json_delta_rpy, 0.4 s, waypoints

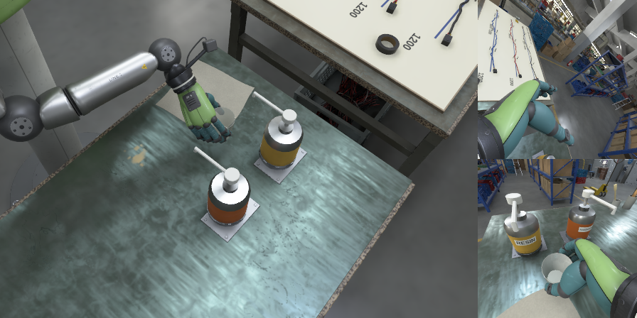R 568 128 70, 40 38 -84, 69 -72 1, 52, tips 15 8 124, 21 75 125, 4 76 125, -12 71 122, -28 71 109. L 522 377 494, 91 -36 -22, -33 -93 14, 96, tips 15 12 123, 21 -106 124, 4 -106 125, -13 -107 122, -28 -104 102. Camera 848 -418 985, -19 46 -87, 86 51 8

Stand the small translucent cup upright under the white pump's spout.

{"right": {"position": {"x": 37.5, "y": 50.9, "z": -11.7}, "rotation": {"roll": 0.2, "pitch": -0.2, "yaw": 1.6}, "grip": 0.39, "thumb": {"thumb_x": 0.1, "thumb_y": 8.1, "thumb_z": -0.5}, "index": {"index_x": -0.2, "index_y": -5.3, "index_z": -0.7}, "middle": {"middle_x": 0.2, "middle_y": -4.2, "middle_z": -0.7}, "ring": {"ring_x": 0.1, "ring_y": -0.1, "ring_z": -0.1}, "little": {"little_x": 0.0, "little_y": -0.1, "little_z": 0.0}}, "left": {"position": {"x": -0.1, "y": 0.1, "z": 0.0}, "rotation": {"roll": 0.0, "pitch": 0.0, "yaw": -0.1}}}
